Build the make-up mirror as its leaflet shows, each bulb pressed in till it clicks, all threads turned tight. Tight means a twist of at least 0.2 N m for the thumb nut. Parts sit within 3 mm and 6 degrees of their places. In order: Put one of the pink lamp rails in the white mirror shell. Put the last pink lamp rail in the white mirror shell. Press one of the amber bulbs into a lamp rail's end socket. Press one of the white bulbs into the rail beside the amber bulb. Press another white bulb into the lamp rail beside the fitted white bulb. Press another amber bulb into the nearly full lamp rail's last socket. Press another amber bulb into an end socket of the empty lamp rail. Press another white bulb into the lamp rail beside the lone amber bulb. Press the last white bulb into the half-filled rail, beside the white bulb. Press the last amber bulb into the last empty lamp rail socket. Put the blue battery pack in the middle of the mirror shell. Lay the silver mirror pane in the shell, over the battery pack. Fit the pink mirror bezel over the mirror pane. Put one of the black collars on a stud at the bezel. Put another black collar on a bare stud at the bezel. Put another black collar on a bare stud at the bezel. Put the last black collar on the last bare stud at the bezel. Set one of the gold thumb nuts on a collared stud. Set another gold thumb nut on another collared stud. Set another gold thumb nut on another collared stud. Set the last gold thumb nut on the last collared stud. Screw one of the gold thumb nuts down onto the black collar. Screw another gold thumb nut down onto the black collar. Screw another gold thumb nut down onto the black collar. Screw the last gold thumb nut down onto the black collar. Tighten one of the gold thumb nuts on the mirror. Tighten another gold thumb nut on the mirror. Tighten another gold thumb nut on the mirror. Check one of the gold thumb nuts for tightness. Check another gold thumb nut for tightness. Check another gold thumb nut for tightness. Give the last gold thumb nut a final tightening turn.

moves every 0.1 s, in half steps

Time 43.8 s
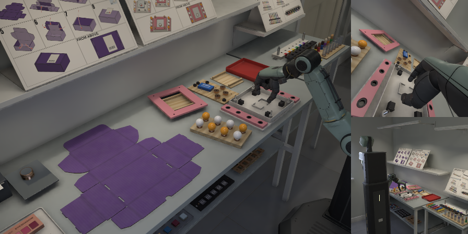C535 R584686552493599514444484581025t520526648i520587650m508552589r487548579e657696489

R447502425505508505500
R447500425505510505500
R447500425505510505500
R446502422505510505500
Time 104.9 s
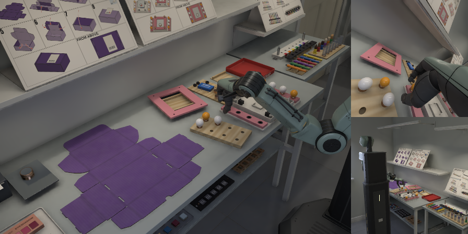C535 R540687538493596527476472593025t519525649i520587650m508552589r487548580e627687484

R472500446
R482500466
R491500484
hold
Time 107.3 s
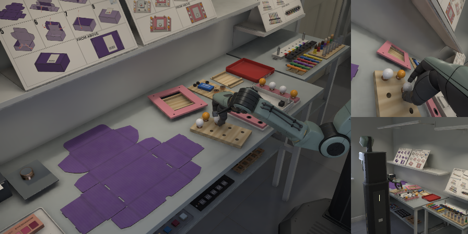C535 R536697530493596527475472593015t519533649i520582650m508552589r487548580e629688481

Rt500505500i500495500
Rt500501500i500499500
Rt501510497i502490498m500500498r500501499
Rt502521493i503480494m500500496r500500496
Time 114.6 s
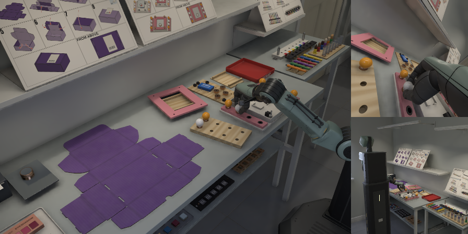C535 R560695546490595530476469592011t519537648i522580650m508554575r487551567e648695484

hold
Rt501499500
Ri500501500
Rt501497500i500502500
R500500500t500491500i499507500m500499504r500499503
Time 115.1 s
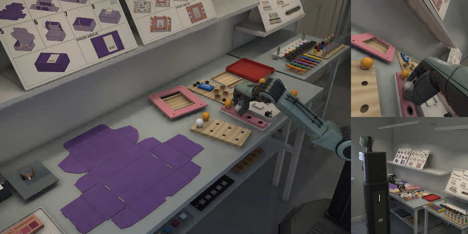C535 R559696546490595529475470592015t519534648i522583650m508554575r487551567e648695484

Rt500490500m500498508r500497507
Rt500493500i498503500m500498509r500498509
Rt500495501i499499500m500499508r500499507
Rt500496501m500500506r500500505
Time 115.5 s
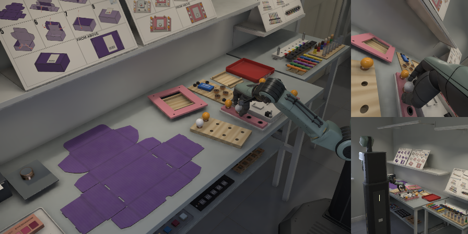C535 R559695546490595529476470592023t519527648i520588650m508552585r487549576e647695484

Rt500496501m500500503
R500502500t500496500m500501502r500500502
R500500500t500496500
R500484500t500496500
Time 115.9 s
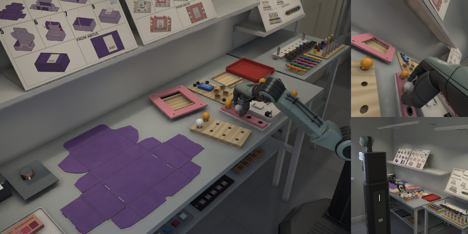C535 R559695546491595528476470592026t519524649i520587650m508552589r487549580e647695484

R496468497
R472458486500500498500t500501500
R444462473498500498500t500502500
R422478462
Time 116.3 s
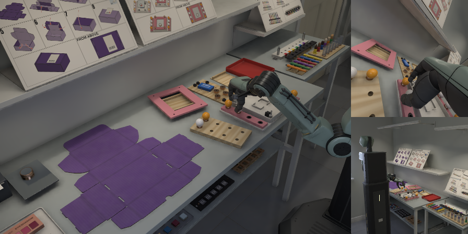C535 R551687542491596528475470592026t519524649i520587650m508552589r487549580e638692485

R409492456
R403498453498500500500t500501500
R405498453498500500500
R407498455498500500500
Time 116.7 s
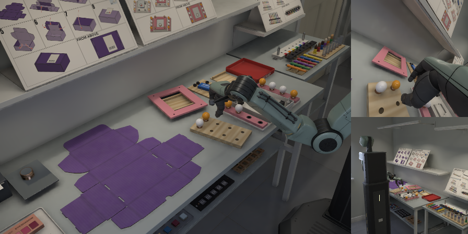C535 R530687532493596528476471593025t520525649i520587650m508552589r487549580e622685483

R414500459498498500500
R435500467
R456498477
R478498490
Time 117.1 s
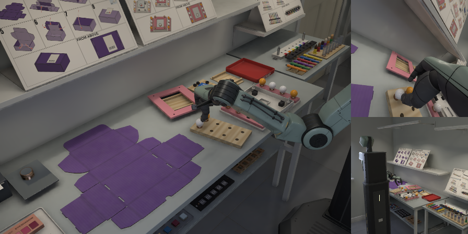C535 R517686525493596527475472593025t520525649i520587650m508552589r487549580e611678480

hold
hold
hold
hold
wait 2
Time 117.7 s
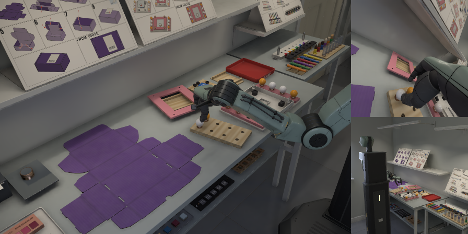C535 R517687525492596527475472593025t520525649i520587650m508552589r487549580e611678480

R500512500
R500526500
R502538500
R502540500500502500500
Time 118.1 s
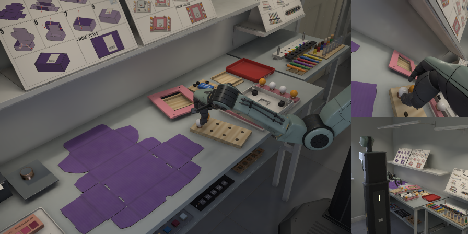C535 R517692525493596527475472593025t520525649i520587650m508552589r487549580e612679480

R500532500
R500522498
R500512498
R500504500
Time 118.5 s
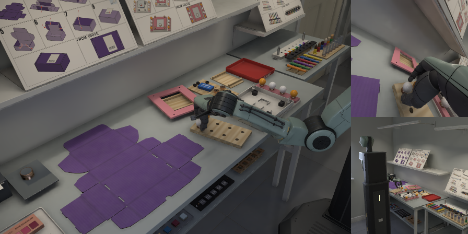C535 R517697525493596527475472593025t520525649i520587650m508552589r487549580e614680480

hold
hold
Rt500503500i500496500
Rt500505500i500494500
Ri500494500
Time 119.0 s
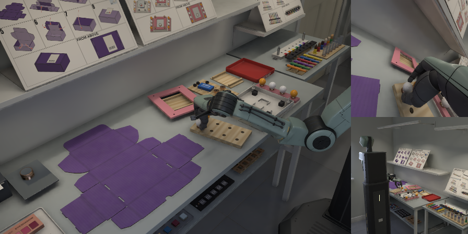C535 R517697525493596527475472593020t520529649i520583650m508552589r487549580e614680480

Rt500504500i501494500
Rt500504500i501494500
Rt500504500i501494500
Rt500499500i500498500
Rt500509498i501489497m500500499r500500499
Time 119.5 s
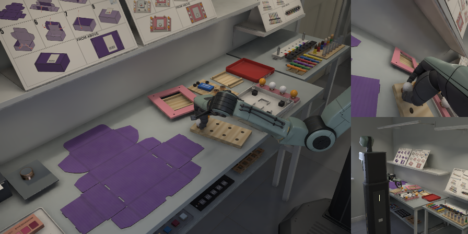C535 R517697525493596527475472593015t520531649i521577651m508553589r487549580e614680480

Rt502520494i503480493m500500496r500500496
Rt502528491i504474490
R500494500m500500496r500500496
R500482500t503528491i505474490m500500496r500500497
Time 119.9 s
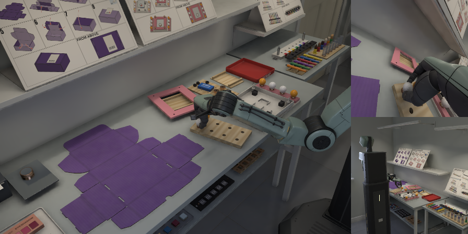C535 R517696525493596527475472593012t520533648i521575650m508553584r487549575e614680480

R508468502m500500496r500500497
R524456505m500500496r500501497
R551462512
R580482518t503527491m500500496r500501497
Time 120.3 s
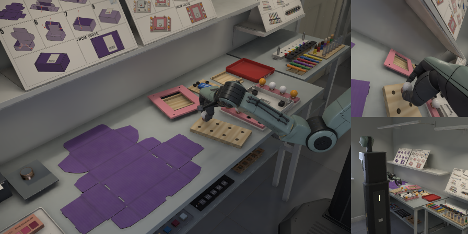C535 R525688527492596527475472593011t520534648i523576650m508553580r487550571e616681480

R598498521
R601502524m500501497r500501497
R601502524
R599502523
